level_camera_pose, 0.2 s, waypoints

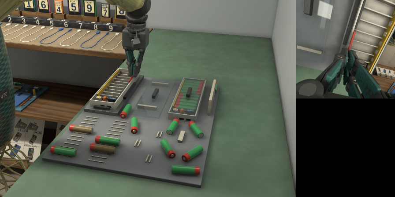R -40 475 1180, -4 100 5, -97 -5 24, 3. Camera 541, 1 44 90, 100 -1 0
R490619545496600505403495524003

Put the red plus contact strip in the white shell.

R490619544496600505403495524000
